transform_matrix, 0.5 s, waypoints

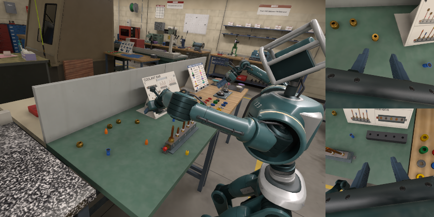R 400 -405 264, 58 21 -79, 35 -94 1, 50. L 645 75 139, 65 -27 -71, -39 -92 -1, 50. Base. Camera 116 833 586, 46 -78 -42, -83 -54 10
right matrix: 0.735 0.350 0.581 0.400 0.283 -0.937 0.206 -0.405 0.616 0.013 -0.788 0.264; gripper: 0.050
left matrix: 0.651 -0.390 0.651 0.645 -0.284 -0.921 -0.268 0.075 0.704 -0.010 -0.710 0.139; gripper: 0.050
base: 0.000 0.000 0.000

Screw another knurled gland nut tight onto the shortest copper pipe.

right matrix: 0.735 0.351 0.581 0.400 0.283 -0.936 0.207 -0.404 0.617 0.012 -0.787 0.264
left matrix: 0.692 -0.184 0.698 0.741 -0.139 -0.983 -0.121 0.054 0.708 -0.013 -0.706 0.049
